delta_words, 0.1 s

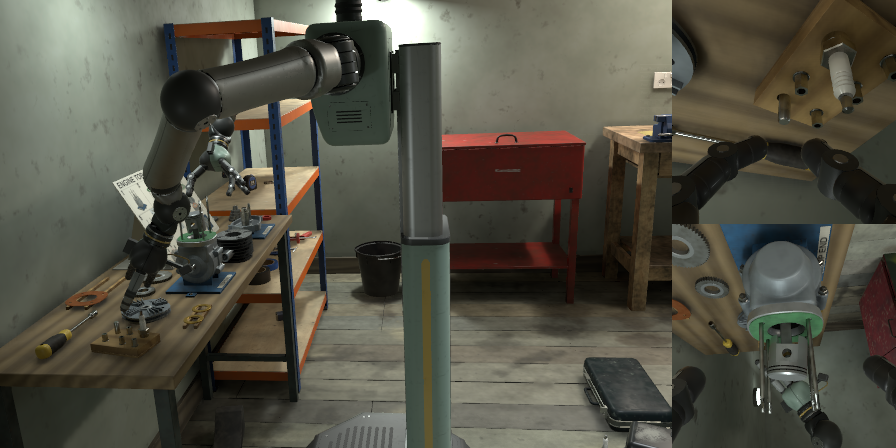R -379 368 1727, -9 70 -71, 99 0 -13, 100, tips 0 -60 145, 23 102 129, 0 58 147, -23 103 129. L -480 502 1262, -50 86 -7, 13 -1 -99, 21, tips 0 20 145, 23 -103 129, 0 -18 147, -23 -103 129. Base. Camera 596, -1 27 96, 100 5 0

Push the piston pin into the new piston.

R right 0 open 1t500500500i500500500m500500500r500500499 L left 2 down 1 open 1t500500500i500500500m500500500r500500500 B500500500
